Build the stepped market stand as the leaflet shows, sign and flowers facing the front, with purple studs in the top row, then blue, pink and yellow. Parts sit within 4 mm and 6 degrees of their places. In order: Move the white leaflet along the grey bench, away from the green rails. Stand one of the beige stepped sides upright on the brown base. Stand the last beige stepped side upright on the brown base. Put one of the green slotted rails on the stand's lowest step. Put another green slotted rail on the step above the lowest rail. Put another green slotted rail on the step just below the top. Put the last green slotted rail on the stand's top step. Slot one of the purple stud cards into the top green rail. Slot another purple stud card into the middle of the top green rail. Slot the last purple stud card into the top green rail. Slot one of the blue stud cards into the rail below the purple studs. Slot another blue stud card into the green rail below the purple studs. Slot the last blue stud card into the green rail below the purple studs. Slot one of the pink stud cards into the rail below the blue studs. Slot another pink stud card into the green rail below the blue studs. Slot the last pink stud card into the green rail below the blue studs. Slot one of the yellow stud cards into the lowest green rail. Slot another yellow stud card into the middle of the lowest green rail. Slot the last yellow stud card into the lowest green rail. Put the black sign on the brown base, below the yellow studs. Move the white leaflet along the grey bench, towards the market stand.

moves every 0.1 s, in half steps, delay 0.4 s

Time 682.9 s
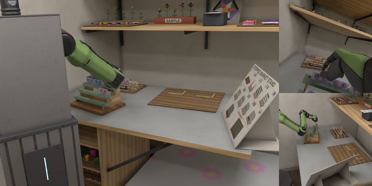C517 R428581661498590544566468568000t520537624i522556626m506534578r490533567e466578581

R600538566516492497500
R605536559514490501500
R613532551512490505500
R620526543511490509500
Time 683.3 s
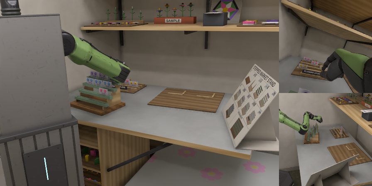C517 R442585673505586551564458565000t520537624i522556626m506534578r490533567e475570579

R623520529505488512500
R628514517499488511500
R629506505494490508500
R622502495490492504500
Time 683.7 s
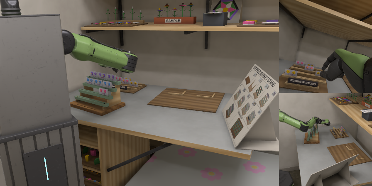C517 R465592687501580559559452564000t520537624i522556626m506534578r490533567e485557577

R600494488486494499500
R576490488486494494500
R547490493488496492500
R527494494490498492500
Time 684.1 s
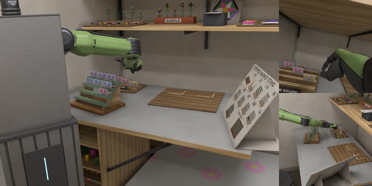C517 R492596691490580559557456569000t520537624i522556626m506534578r490533567e490541578

R511498498
hold
hold
hold
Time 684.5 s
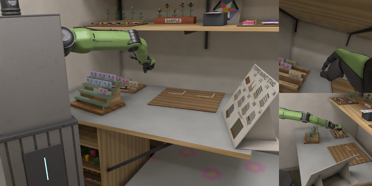C517 R510595689489585551553461576000t520537624i522556626m506534578r490533567e489532581

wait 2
B503500505
B511500519
R496498501 B521501537
R491500508 B529501550
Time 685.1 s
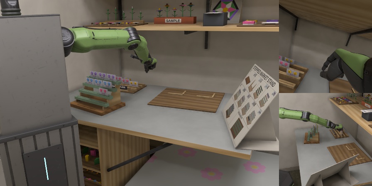C517 R511594688491587549552462577000t520537624i522556626m506534578r490533567e488531582

B530501550
R496500501499500498500 B524501541
R503496493 B514500525
R508496490 B508500502
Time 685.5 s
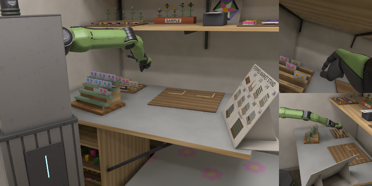C517 R498594698488586549547462579000t520537624i522556626m506534578r490533567e480531591

R512498493 B512500480
B522499462
R501504504 B530499450
B532499449
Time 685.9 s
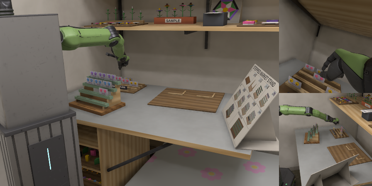C517 R464595719483587546537462585000t520537624i522556626m506534578r490533567e461530610

B527499457
B517500472
R500496497 B507500495
R496496498 B506500518
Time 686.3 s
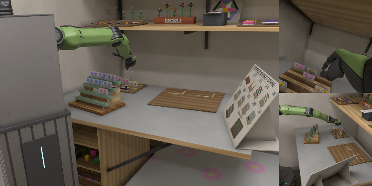C517 R481594716487587548545462581000t520537624i522556626m506534578r490533567e466531608

B513500538
R491500505 B519501549
R491502508 B520501551
B516501541
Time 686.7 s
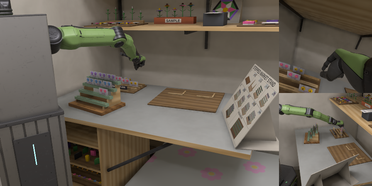C517 R493595713491587549552462577000t520537624i522556626m506534578r490533567e469531607

B510500523
R507496493
R510498496
R504500500
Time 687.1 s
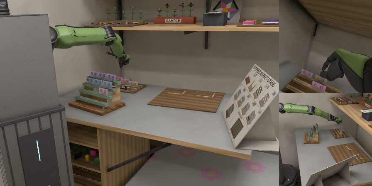C517 R461595733485587547541462583000t520537624i522556626m506534578r490533567e452530624

hold
hold
hold
hold
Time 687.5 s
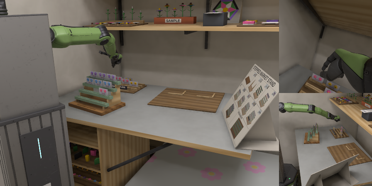C517 R452594738483587547538462584000t520537624i522556626m506534578r490533567e447530629

R504488502498496504500
R510480505494494506500
R539480501492504503500
R566486496490514499500
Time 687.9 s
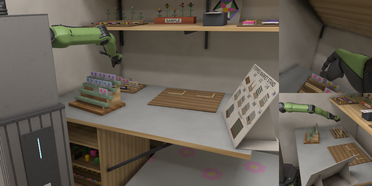C517 R452594738483587547538462584000t520537624i522556626m506534578r490533567e447530629

R574488498489520498500
R567486500490522495500
R543486504492518495500
R522486505494512499500
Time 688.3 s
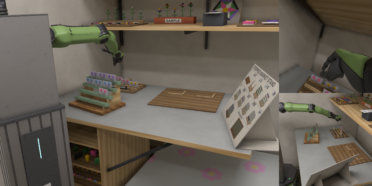C517 R456591739481588544538466586000t520537624i522556626m506534578r490533567e445528631

R509490504
hold
R503500501
hold
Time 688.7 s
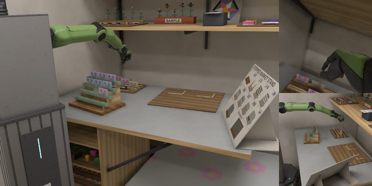C517 R470589738488591539549471582000t520537624i522556626m506534578r490533567e440526635

hold
hold
hold
R499504498
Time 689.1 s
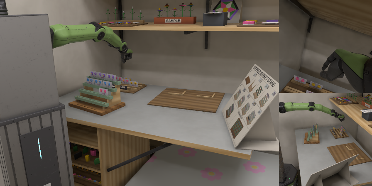C517 R471588739489592539551472581000t520537624i522556626m506534578r490533567e438526637

R499514498e500510500
R500528500e498528501
R501542502e498542501
R501552502e498546501
R501554502e498544501
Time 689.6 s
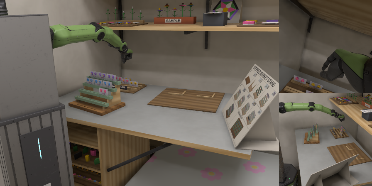C517 R471588739489592538551472581000t520537624i522556626m506534578r490533567e438526637

R500550500e500544500
R501546502500498500500e500544500
R501546502e498544501
R499546503e498544501
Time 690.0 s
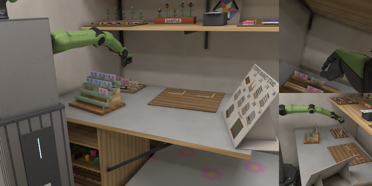C517 R471597739489592539552472581000t520537624i522556626m506534578r490533567e438534637

R499544503e498544501
R501540502e500544500
R501532502e500542500
R501518502e500526500
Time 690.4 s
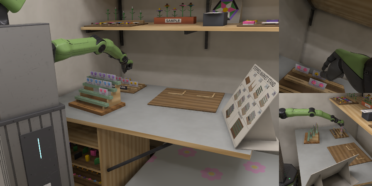C517 R471607738490592539551472581000t520537624i522556626m506534578r490533567e438545636

hold
hold
hold
hold
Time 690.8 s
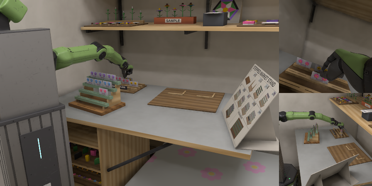C517 R471616739490592538551472581000t520537624i522556626m506534578r490533567e438554637

hold
R499510498501502494500
R496520498504502491500
R494520499502500489500
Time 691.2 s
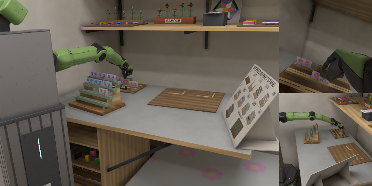C517 R471617739489592539551472581000t520537624i522556626m506534578r490533567e438555637

R497516499502500492500
R497512499500500496500
R499506498
hold
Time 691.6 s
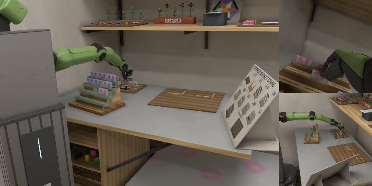C517 R471619739493592540551469580000t520537624i522556626m506534578r490533567e438555637

R499500498
hold
hold
Rt501509498
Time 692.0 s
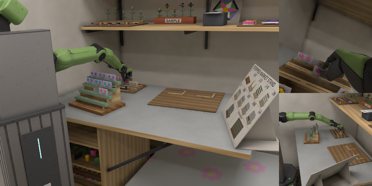C517 R471622738497592540549467580000t520537624i522556626m506534578r490533567e437556637

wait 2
Rt501506498i499500500
Rt501507497i498499499
Rt501509496
Rt501509496
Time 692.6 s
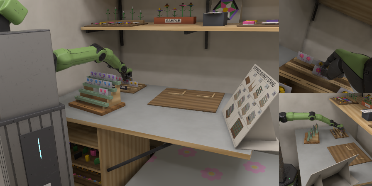C517 R471622738497592540549467580000t521543623i522557626m506534578r490533567e438556637

Ri500495498
Ri501493498
hold
hold
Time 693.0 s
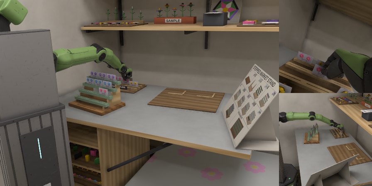C517 R471622738497592540549467580000t521547622i520559626m506534578r490533567e438556637

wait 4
R500494500
R500482500e498482501
R498468501e498470501
R497466499t500499501i500498500e498468501
R499480498t500497501i499496499e500478500
Ri499494499
Ri499493498
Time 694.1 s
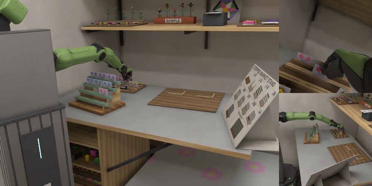C517 R471620738497592540550467580000t521547621i521559626m506534578r490533567e437554637

Rt500501500i499493498
Rt501504499i500496498
hold
R500492500498498501500
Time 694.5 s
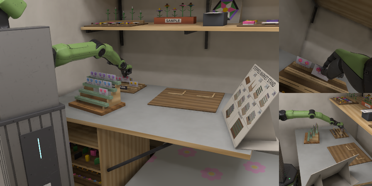C517 R470615738497592540549467580000t521544623i521557626m506534578r490533567e437549637

R501480502496496505500
R500482500495496508500
R495500496497500507500
R494512494498502501500
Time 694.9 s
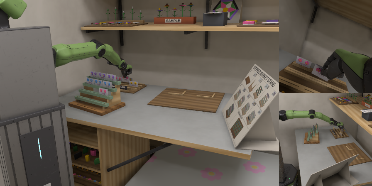C517 R471616738497592540550467580000t521544623i521556625m506534578r490533567e437550637

R499512498503500493500
R502506499504498491500
R502504499
hold
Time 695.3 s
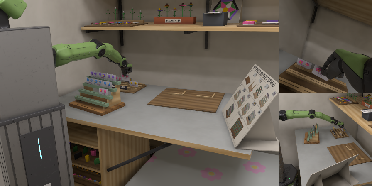C517 R470613738492593537549471582000t521544623i521556625m506534578r490533567e438549637

hold
hold
R500494500
R500484500e498484501
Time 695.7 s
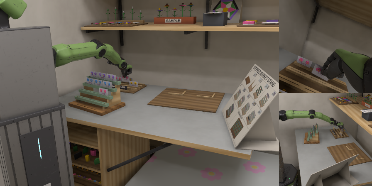C517 R470615738496592538548468582000t521544623i521556625m506534578r490533567e438550637

R499470498e498470501
R499456498e500460500
R499446498e502454499
R499446498e502456499
R499450498e500456500
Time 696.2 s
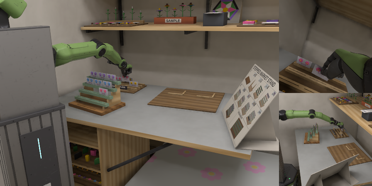C517 R470614738496592538548468582000t521544623i521556625m506534578r490533567e438548637

R498452497e500456500
R498454497e500456500
R498454497e500456500
R498456497e500458500
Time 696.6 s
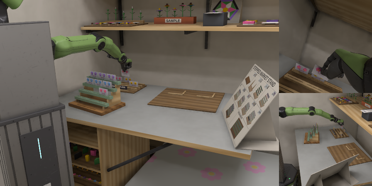C517 R470603738495592538547468582000t521544623i521556625m506534578r490533567e438538637

R498464497e498458501
R499478498e498472501
Re498490501
R500500500
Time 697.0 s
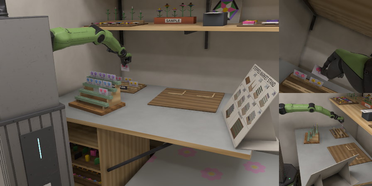C517 R470593738495592538547468582000t521544623i521556625m506534578r490533567e438528637

hold
hold
hold
R501494502503504501500
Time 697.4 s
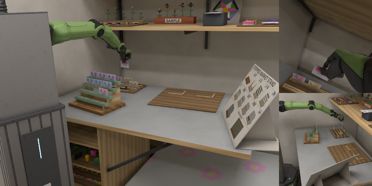C517 R470588738496592538548468582000t521544623i521556625m506534578r490533567e438522637

R503494505505506504500
R501500502503504501500
R501504497499500498500
hold
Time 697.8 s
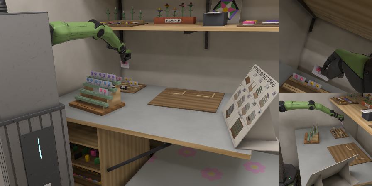C517 R470588738496592539548468582000t521544623i521556625m506534578r490533567e438523637

hold
hold
hold
hold
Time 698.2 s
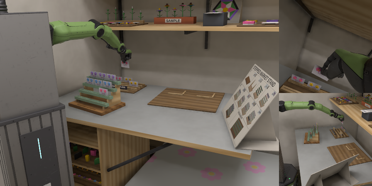C517 R471588738496592540550467580000t521544623i521556625m506534578r490533567e438522637

B499500495
B498500482
R502500499 B496500463
R505500497500500500500 B494500448
R507498495 B492500440
R505498496 B492500441
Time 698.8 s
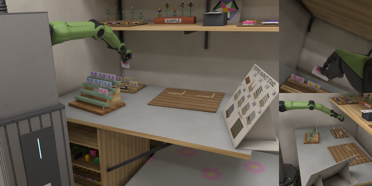C517 R472588737497592539550467580000t521544623i521556625m506534578r490533567e438522637

B494500449
B496500463
R496500504 B497500482
R496500504 B492500497
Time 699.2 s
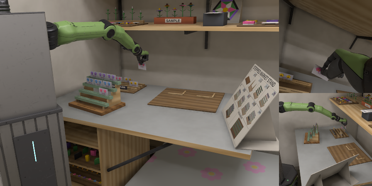C517 R506589716503592539562468571000t521544623i521556625m506534578r490533567e454522624

R496500504 B480500502
B464500500
B453500496
B448501495
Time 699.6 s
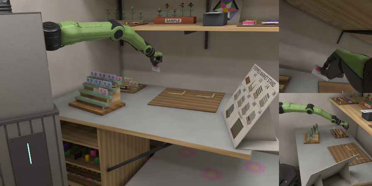C517 R524588701506592539568468565000t521544623i521556625m506534578r490533567e466522612

B449501496
B456501499
B469500500
B485500500
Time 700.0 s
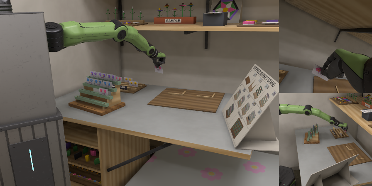C517 R530588688506592539568467566000t521544623i521556625m506534578r490533567e471522601

hold
hold
hold
hold
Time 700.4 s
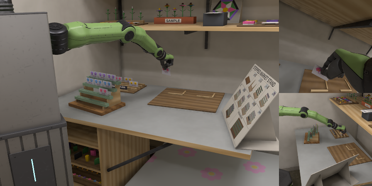C517 R540588671506592539569467565000t521544623i521556625m506534578r490533567e481522583

hold
hold
hold
B502500497
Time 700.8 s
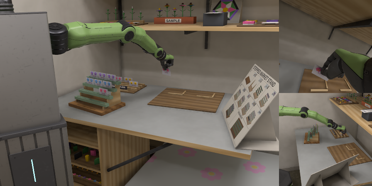C517 R539589672507592539569468565000t521544623i521556625m506534578r490533567e482522582

B510500484
B521499468
R501502501 B527499460
B524499466
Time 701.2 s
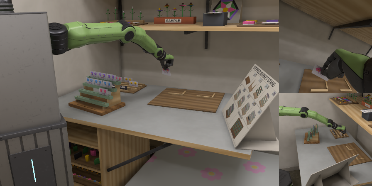C517 R539588672507592539569467565000t521544623i521556625m506534578r490533567e481522583

B515500480
R498496496 B506500500
R498496496 B503500521
B505500539
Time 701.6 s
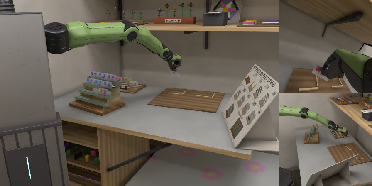C517 R553589664511592538575467558000t521544623i521556625m506534578r490533567e485522581

R494500508 B508500551
B510501555
R496500504 B509500549
R500498497 B506500534
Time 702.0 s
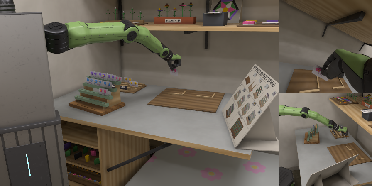C517 R548588670509592539573467559000t521544623i521556625m506534578r490533567e485522584

B502500516
R509498492
hold
hold
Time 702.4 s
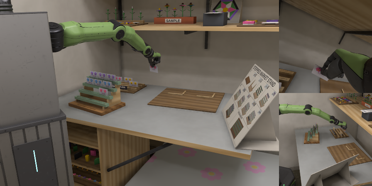C517 R518589698504592539563468570000t521544623i521556625m506534578r490533567e469522603

hold
hold
hold
hold
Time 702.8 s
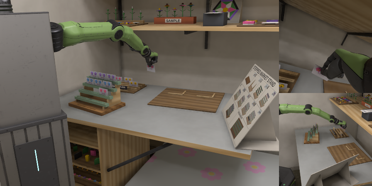C517 R516588700503592539562467571000t521544623i521556625m506534578r490533567e466522606

R500490500e500492500
R500474500e500476500
R499458499e500462500
R497452497e501456499
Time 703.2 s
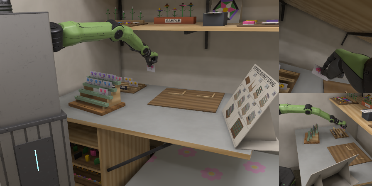C517 R516588700503592539562467571000t521544623i521556625m506534578r490533567e466522605

R497454497e501456499
R499464499e499460501
R499480499e499476501
hold
